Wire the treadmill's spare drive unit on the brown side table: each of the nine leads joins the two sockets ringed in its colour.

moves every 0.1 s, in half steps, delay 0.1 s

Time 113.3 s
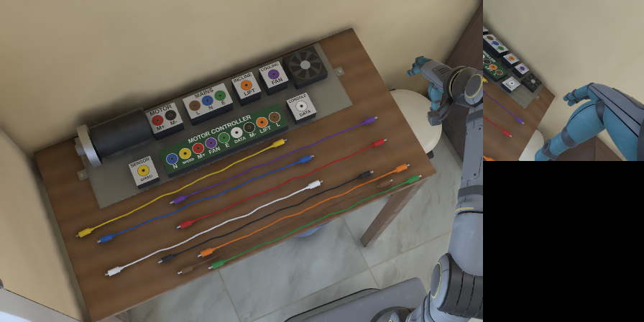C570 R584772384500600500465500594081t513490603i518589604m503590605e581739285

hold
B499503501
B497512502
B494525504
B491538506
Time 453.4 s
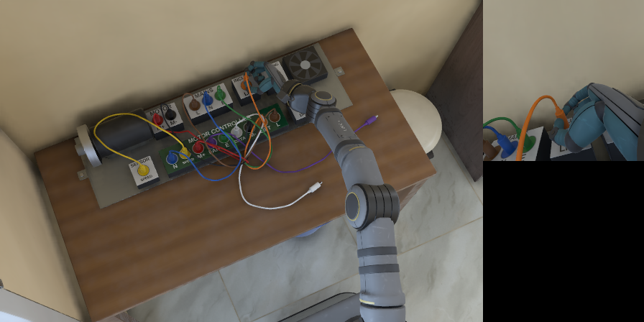C570 R496839427408539500499497600003t516528590i515548591m505538552e559792332

R500514500
hold
R500506500t499507498i501494497
Rt499508497i501493496
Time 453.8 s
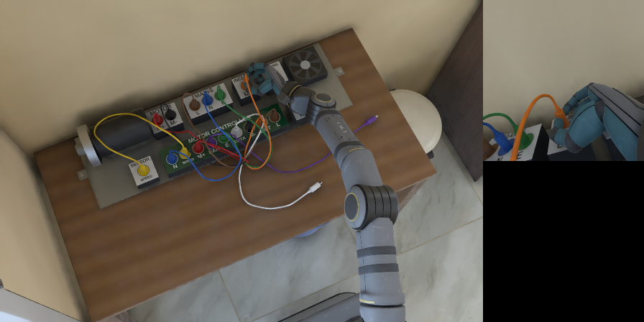C570 R496840427408538500499496600003t517528590i515548591m505538552e559793332

Rt500509496i502491495
Rt500510496i502490495
R500504498502500500500t501516491i504485490m500499501e508504503
R500504498504500499500t501522487i504480485e514504500
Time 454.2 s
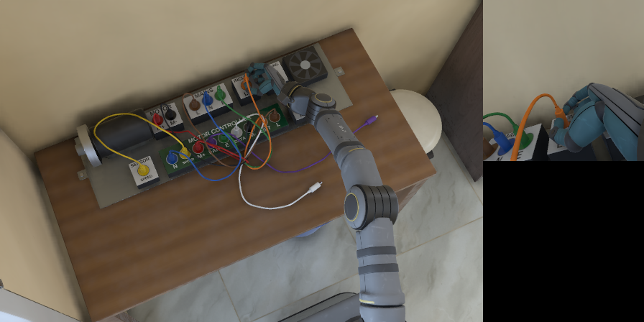C570 R496841427408539500499496600002t517529590i515549591m505538553e559793332

R500506498508500499500t502522486i505480484e510506503
R500508498510500499500i505479484e508508503
R500512498512500500500m500501499
R500514498512500500500
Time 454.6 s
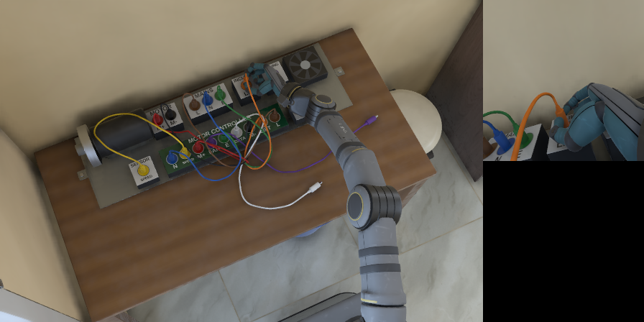C570 R496841427408539502499490600001t517530590i515549591m505538553e561794332

R502516498512500500500
R502516498510500499500
R502520498510500499500
R502520498510500499500
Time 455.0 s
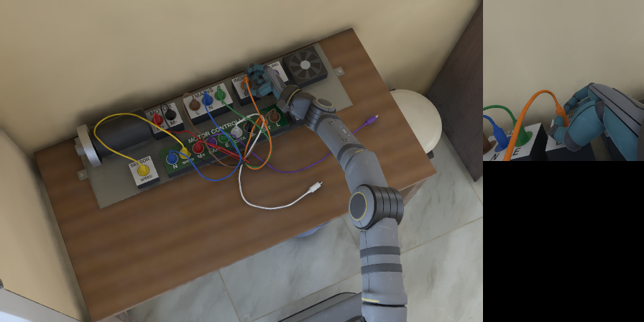C570 R496842427408538505499483599001t518530589i515549591m505538552e562796333

R502522500508500499500
R500520502t499520487
R500514502502500500500
R500512502
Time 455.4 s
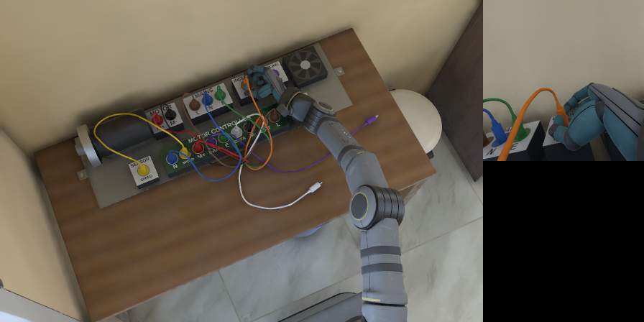C570 R496843427408538507498479598000t519530589i515549591m505538552e562797333

hold
hold
R500504500494500499500t499515491i504483488
R500496500488500500500t499506498i501493497
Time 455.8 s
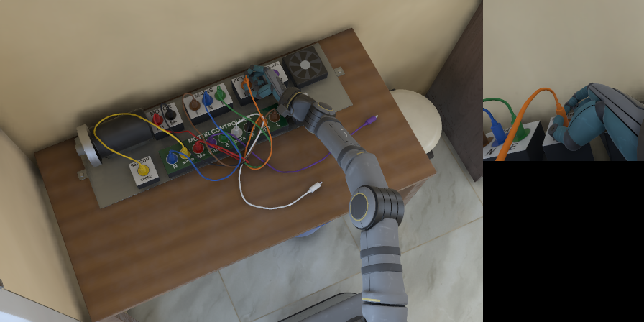C570 R496843427408538507498479598000t519530589i515549591m505538552e562797333

R500494500486500498500t500499500i500500501
R502490500486500500500t500499500i500501500
R508476499490500499500t501499499i500502499
R516458500t501499499i500502499
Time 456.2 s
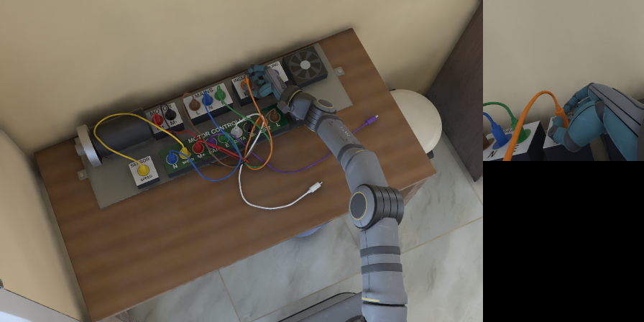C570 R496841427408539503498487599004t519528590i515551592m505538552e562794332

R530436498503502495500t500495500i500505499m500499501
R540424496510506488500t497495501i499505500m500499505
R544420496520510481500t496497501m500498506
R541424492524512472500m500499506
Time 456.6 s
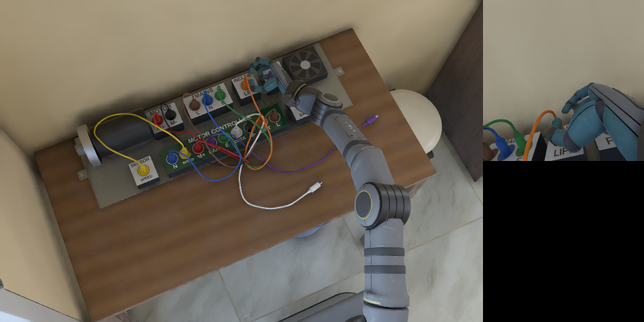C570 R501832426409542506500484599010t518524590i515555591m505537555e566783330

R547438487528514468500m500500505
R556454482529516463500m500500504
R566472478527516464500t499499500
R569484476527516462500
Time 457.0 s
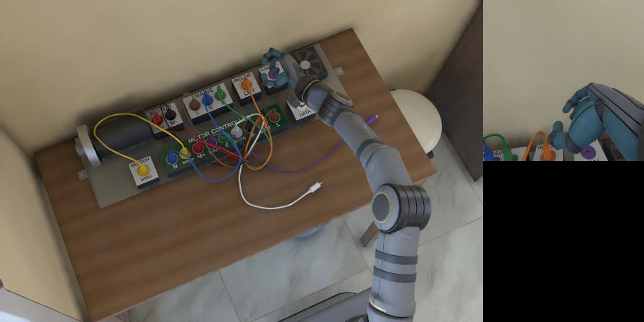C570 R511822425421556524504467594010t515523590i514556591m505536562e571770324

R571492476525518460500
R573496475522518458500
R573496475518520457500
R574498477514520456500
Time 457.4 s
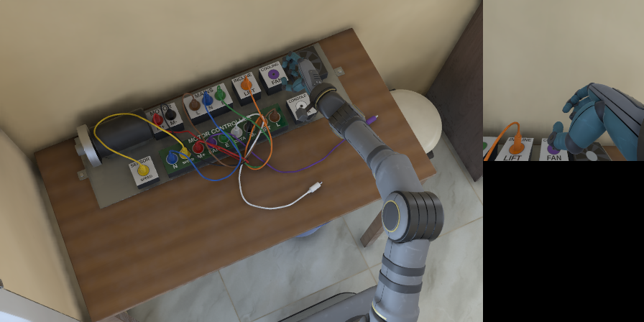C570 R522821421436567537504455589011t515523590i514556591m505536562e569760317

R574496477510518456500
R574498477506516455500
R574496477501514453500
R574498477497512452500
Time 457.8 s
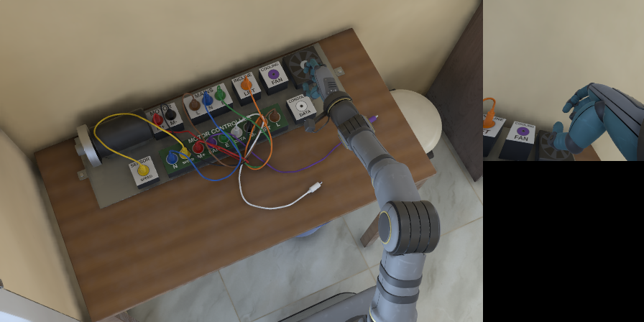C570 R535821418459578547501449586011t515523590i514556591m505536562e565753310

R574498477493508452500
R574498479489506451500
R572500480487502451500
R572504480483500452500
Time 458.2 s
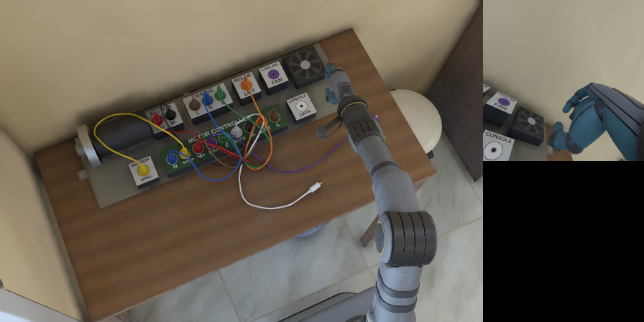C570 R548821414484588546491453588011t515523590i514556591m505536562e563749305

R570514480481496454500
R568522480479494454500
R562534481480492456500
R556542484480490456500
